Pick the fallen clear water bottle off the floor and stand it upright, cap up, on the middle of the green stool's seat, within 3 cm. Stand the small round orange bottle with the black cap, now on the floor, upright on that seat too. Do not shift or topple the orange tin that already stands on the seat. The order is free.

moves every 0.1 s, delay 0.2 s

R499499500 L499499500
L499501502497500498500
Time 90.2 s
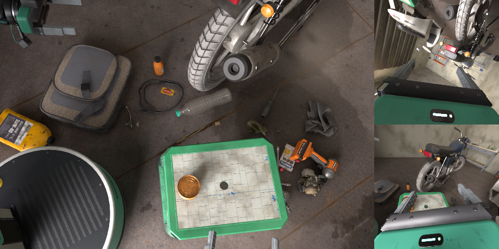C571 R529644243520524595592462491110e455688154 L431649377598517505491523597110e297686361

L499504505493499494496
R500499499 L498507509488498491500
R500498499 L498509512484498488494
R500498499 L497511514481498487500
R499498499 L497512516478497486500e497509479
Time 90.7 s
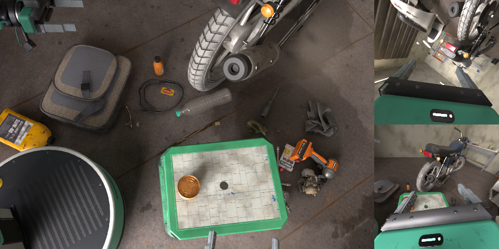C571 R529644243520524595592462491110e455688154 L431652380600508505493537593103e296689356

R500497498 L497512516476497486500e501511478
R500497498 L497513516476497487496
R500497498 L497514516475497488500
R500496498 L496513516475498489500
R501496498 L496513516475498490500
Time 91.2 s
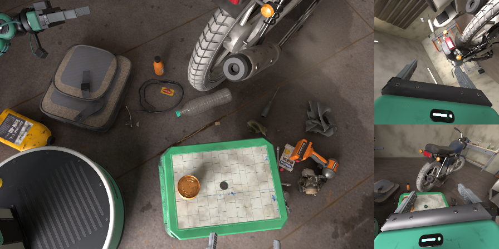C571 R529643242520524595592462491110e456687153 L430659388598486512502573568099e296695343

R501496498 L497514516474498492496
R500495498 L498515516473498493500
R500495498 L498516515473497494500
R500495498 L498517515473497495500
R501495497 L499517515473497496496
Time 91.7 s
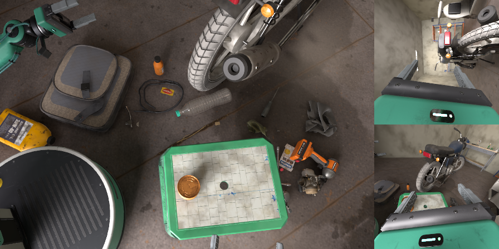C571 R530641241520524595592462491110e457686153 L429667397595480526514596524095e302701333

R501495497 L500517514473497496500
R501495497 L501519512473496497500e476454559
R501495497 L502521512473496499500e486456556
R501495497 L503522512472495501496e495462548
R500496497 L504521510473494501500e503470538
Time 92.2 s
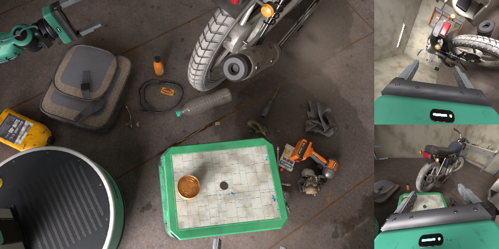C571 R531639240520524595592462491110e458685152 L429677405591491540521594475091e290686354

R500496497 L505522508473494502500
R501496498 L506522507474493502500
R501496498 L507523506474492502495
R501496497 L507523504474491503500
R501495497 L508522503474490504500
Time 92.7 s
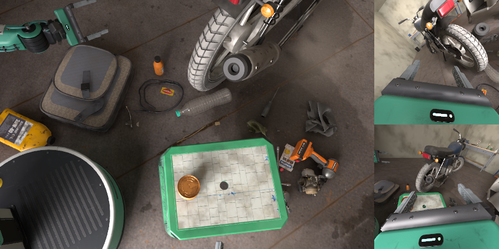C571 R532637238520524595592462491110e459684152 L432690410585516550525571434082e292671374

R500495498 L509522502475489504500
R500496498 L510522501475487504496
R500496498 L510522499476486504500
R500496498 L511522498477485504500
R500497498 L511522498478484504500
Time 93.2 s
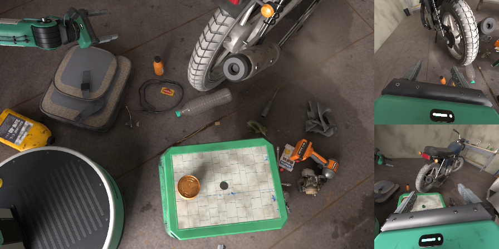C571 R532635237520524595592462491110e460682151 L437703412571547553539536415078e303670382

R500498498 L512522497479483504496
R500498499 L512521497481483504500
R500498499 L512520496484484504500
R499498499 L511517496487486503500
L510514496490489502500
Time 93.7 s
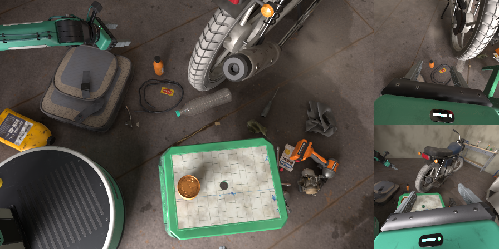C571 R533634237520524595592462491110e461682151 L443715411550571549564507423074e321683380

L506509498494493501500
L502503499498497500497
hold
L499499500500500500500
hold
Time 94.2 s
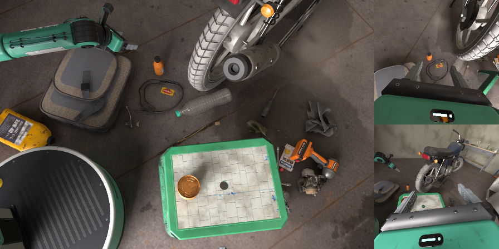C571 R533634236520524595592462491110e461682151 L447721410541579546574500433071e333690375

hold
hold
hold
hold
R499498500 L498499501
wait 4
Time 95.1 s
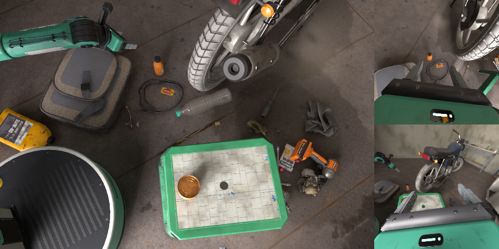C571 R533634236520524595592462491110e461682151 L447721410541579546574500433071e332690375

R499498500 L500500500
Re503503501 L500502500e501503502
L499504500e501505502
Re505504500 L499506500e501507501
Re505503499 L500507500e501508500
Re506504499 L500509500e501510500
Re507505499 L499509500e501511500
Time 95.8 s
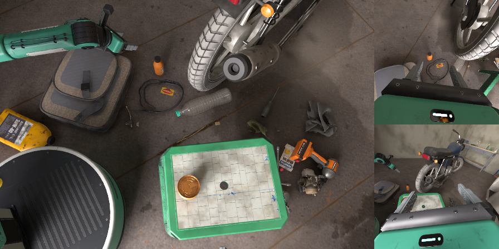C571 R533633236520524595592462491110e462683151 L447724410541579546574500433071e332691376

Re507505499 L499511500e501512500
Re508506499 L499513500e501513500
Re509506499 L500514499e501515500
Re509506499 L500515499e501516500
Re510506499 L500515500e501517500
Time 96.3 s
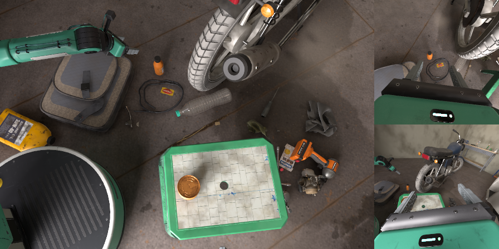C571 R533634237520524595592462491110e466685150 L447730410541579546574500433071e332698376

Re510507499 L499517500e501519500
Re511507499 L499518500e501520500
Re511507499 L499519500e501520500
Re511506499 L500520500e501520500
Re511506499 L500520500e501520500
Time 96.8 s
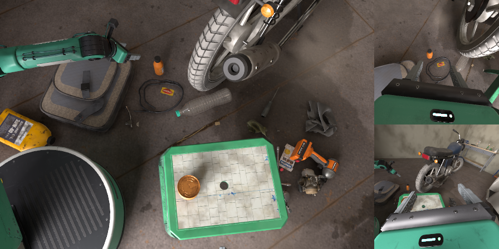C571 R533633237520524595592462491110e472690149 L447741410541579546574500433071e332710376

Re511506499 L499521500e501521500
Re511506499 L499522500e500522499
Re510505499 L500522500e501522499
Re510505500 L500521500e501521499
Re510505500 L500521500e501521500
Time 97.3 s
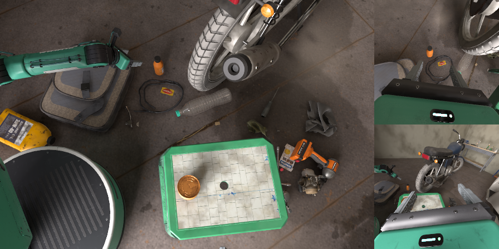C571 R533633237520524595592462491110e477692148 L447753410541579546574500433071e332719376

Re510505500 L499521500e500521500
Re510505501 L499521500e500521500
Re509505501 L500520500e501521500
Re509505501 L500519500e501521500
Re509505502 L500520500e501522500
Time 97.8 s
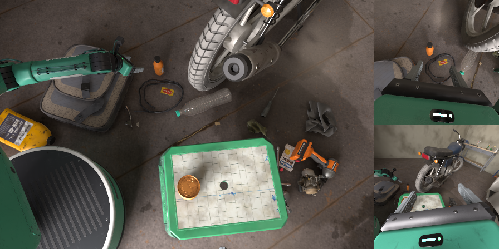C571 R533633237520524595592462491110e482695148 L446765410541579546574500433071e332731376

Re509505503 L499519500e501521500
R499499500e509506503 L499520500e501521500
Re509506504 L500519500e501521500
Re509506505 L500519500e501521500
Re508506505 L500518500e501520501
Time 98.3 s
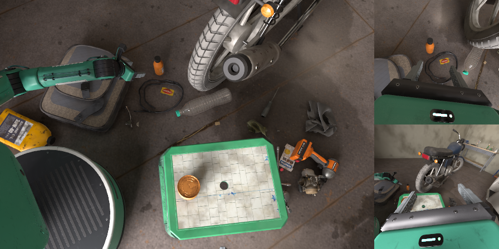C571 R533633237520524595592462491110e488699149 L447777410541579546574500433071e332744376

Re508506505 L500516500e501519501
Re508506506 L500515500e501519501
Re507505506 L499514500e500517500
Re506505505 L499513500e500514500
R499500500e505504505 L500511500e501512500
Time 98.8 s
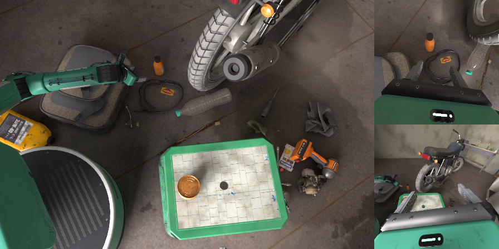C571 R533633236520524595592462491110e491701151 L447786410541579546574500433071e332753376

Re504504504 L500510500e501511500
Re504503504 L499509500e500510500
L499508500e500508500
L500507500e501506499
L500504500e501505499
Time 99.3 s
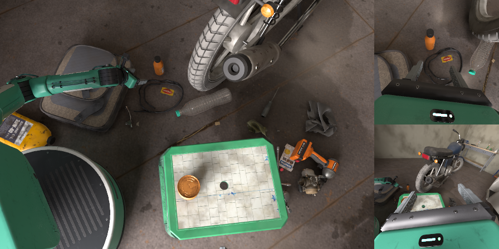C571 R533633237520524595592462491110e494703153 L446791410541579546574500433071e332760376

L500503500
hold
hold
hold
L503503509
L506508519
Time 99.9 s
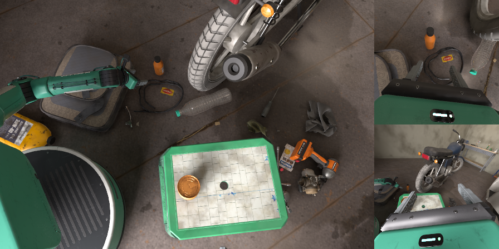C571 R533633236520524595592462491110e494703154 L447793410541579546574500433071e332762376

L510512528
L512515533
L513518536
L512519534
L511517529
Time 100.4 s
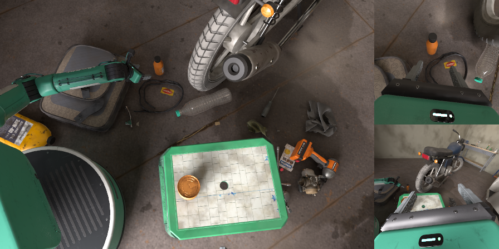C571 R533633236520524595592462491110e494703154 L451800423541579546574500433071e340761378

L508513521
L503506511
hold
hold
hold
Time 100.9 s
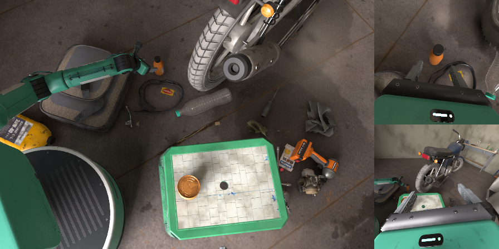C571 R533634237520524595592462491110e494703154 L456807435541579546574500433071e346760379

L500500500
hold
L502503502
L506510506
L510517510
L513522513
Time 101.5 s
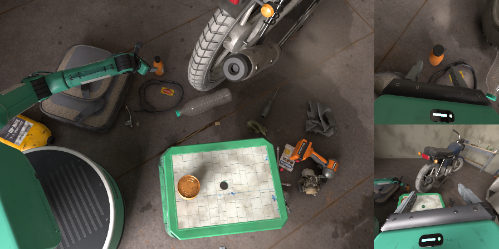C571 R533633236520524595592462491110e494703154 L456808436541579546574500433071e346761379

L513524515
L513523514
L511520512500499500493
L509517510
L507513507
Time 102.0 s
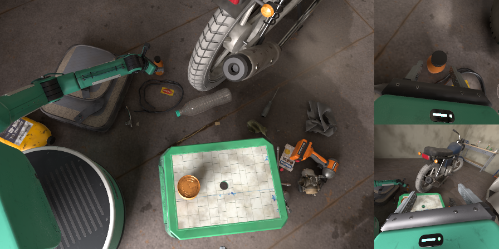C571 R533634237520524595592462491110e494703154 L463822444541579546575500434064e360761376

L505509506
L503505503
L501502501
hold
hold
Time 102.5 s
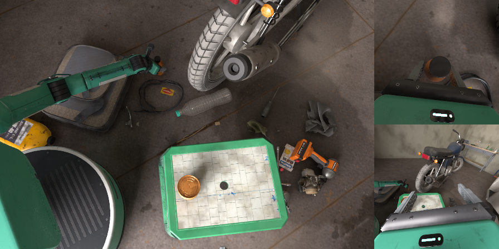C571 R533634236520524595592462491110e494703154 L466827447540579546575500434064e366760376

L499498500500500500493
hold
L500499500500500499493
hold
L500500500500500500493
hold
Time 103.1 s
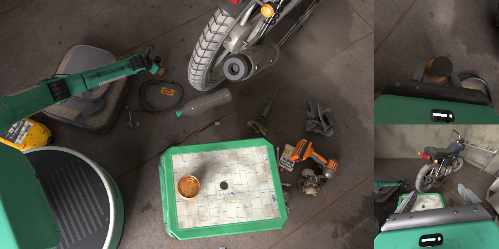C571 R533634236520524595592462491110e494703154 L466827447541579546575500434051e366760376

L500499500500500500493
hold
L499496500
L498491498
L497484495500502500500
L497478491499504499500
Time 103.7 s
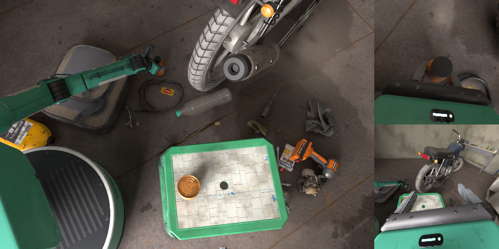C571 R533634237520524595592462491110e494703154 L466826447541579546575500434050e366760376

L499473487499506498500
L502471483500508498500e480496510
L504471480499510498500e482494510
L505470479499511497500e484494508
L505472481499510497500
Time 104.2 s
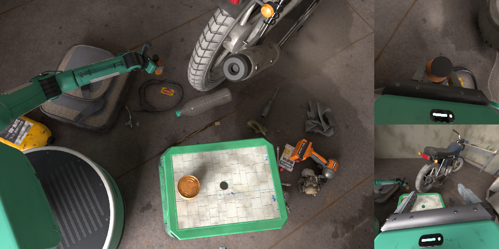C571 R533634236520524595592462491110e494704154 L466813440547578541568498426050e356759379

L504480484499508498500
L503487489499505499500
L501494496500502499500
hold
hold
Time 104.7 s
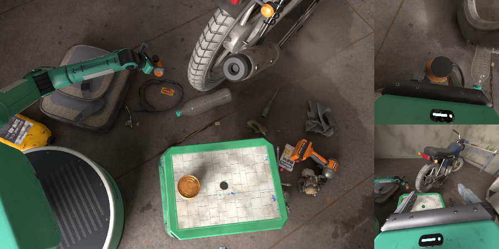C571 R533634237520524595592462491110e494704154 L468802431555577532556495418050e350757382

hold
L500499500
hold
L501499500
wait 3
L503489491500503500500
L506479482499507499500
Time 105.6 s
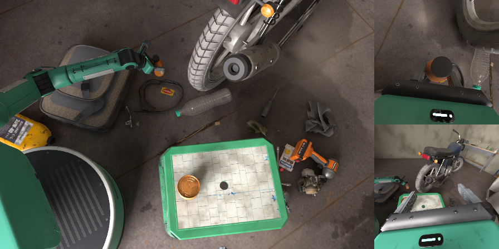C571 R533634237520524595592462491110e494704154 L468802431555577533556495417050e350757382

L508469474498511499500
L510464467498513499500
L512460463499514498500
L513460462498515498500
L514459462498515498500
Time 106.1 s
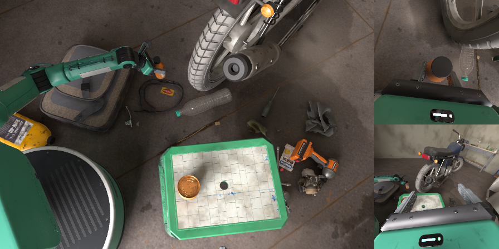C571 R533634237520524595592462491110e494704154 L472790420560577523544493410050e349754385

L514459462499515498500
L514459462499515498500
L514461462499514499500
L515460461500513499500
L516460462500513499500
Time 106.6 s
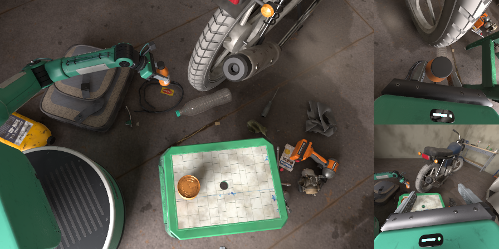C571 R533634237520524595592462491110e494704154 L479769400566575504517489402050e353749389

L517461463501512499500
L517462464501511499500
L518462464501510500500
L520463464502509500500
L521463465502508500500
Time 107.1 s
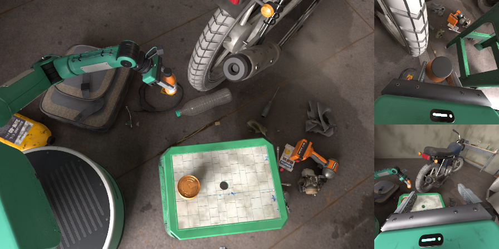C571 R533634236520524595592462491110e494703154 L488747379566574489494490401050e367744390

L521464467502507500500
L522463467502506500500
L523464467503505501500
L524463468503504501500
L524463469503503501500
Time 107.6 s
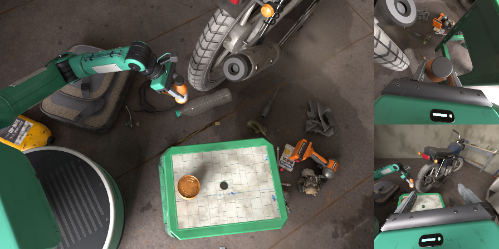C571 R533634236520524595592462491110e494703154 L500728360563575482480494402050e389735387

L524463469503502501500
R499499500 L524463469503501501500
L524464469502501501500
L524464468501501501500
L524466467
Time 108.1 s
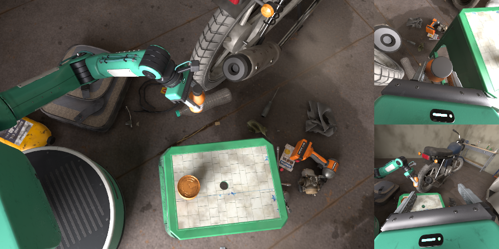C571 R533634236520524595592462491110e494703154 L514708342560578484475499403050e412719378

L525469466
L528473463
L530479461
L530488459
L531495458
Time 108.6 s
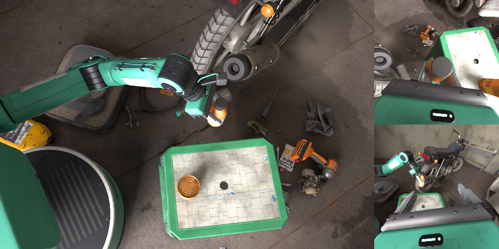C571 R533634236520524595592462491110e494703154 L529690323559579484474500403050e429702363

L531502458
L529508460
L525515467
L519518475
L511519485
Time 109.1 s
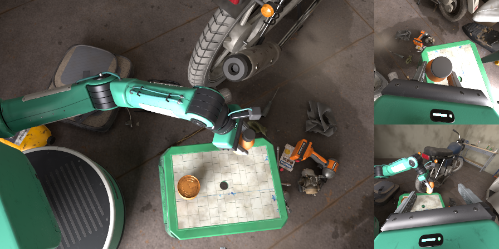C571 R533634236520524595592462491110e495703154 L546689300559579484474500403050e440692341

L504518493
L501513499
L500508500
L499504501
hold
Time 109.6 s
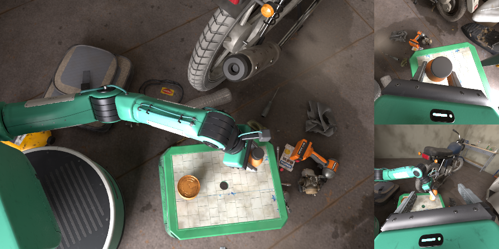C571 R533634236520524595592462491110e495703154 L552699293560579484474500403050e442695334

hold
L499498500
hold
hold
hold
L498498501
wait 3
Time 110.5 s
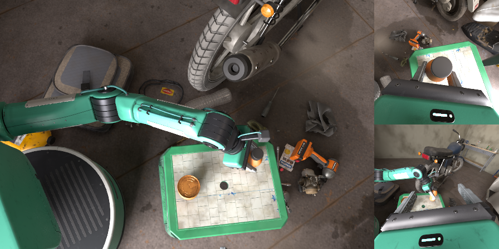C571 R533634236520524595592462491110e495703154 L552700293560579484474500403050e442696334

L499500500
L499501500
hold
L499499500500500500532
hold
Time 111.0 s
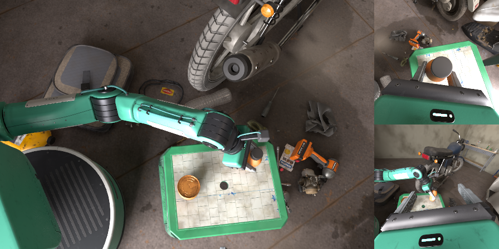C571 R533634236520524595592462491110e495703154 L552701293560579484474500403050e442697334

hold
hold
hold
hold
L494493501
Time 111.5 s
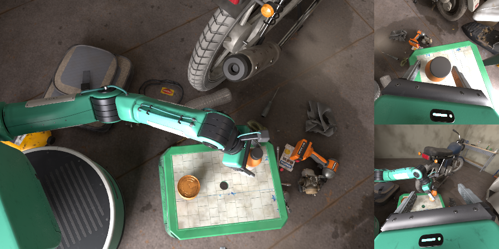C571 R533634236520524595592462491110e495703154 L552701293560579484474500403082e442697334

L489485503e498495509
L483477505
L478472507
L475475513499499501500
L474481521499498501503
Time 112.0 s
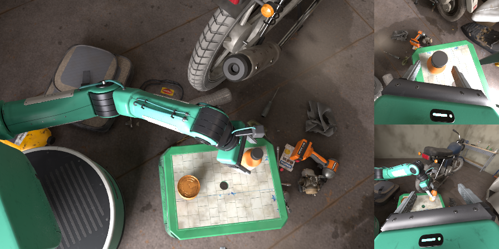C571 R533634236520524595592462491110e495703154 L547693294560579484474500403082e441695338

L475494531498496501500
L478508538497495501500
L480519544496493501500
L480523546496492501500
L480526545496491502500
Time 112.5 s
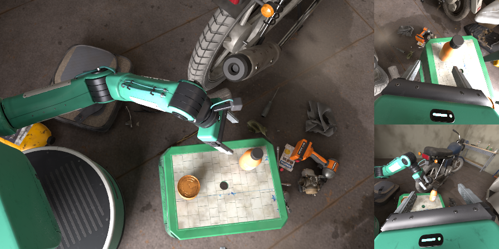C571 R533634236520524595592462491110e495703154 L534690310560579485481496402085e436699352

L480528544497491502503e476525528
L480531542497491502500e474526526
L481534539498491503500e474526522
L481539535498491503500
L481541530499491502503
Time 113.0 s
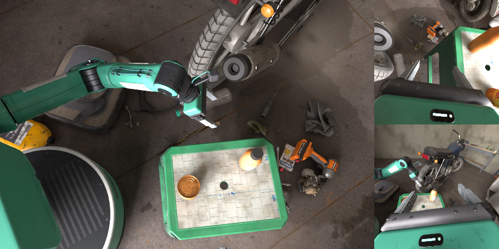C571 R533634236520524595592462491110e495704154 L522709336559580491500489401088e420717371

L481544525500491502500
L482546521500491503500
L482550520501491503500
L482550518502492503500
L482551516502492503500
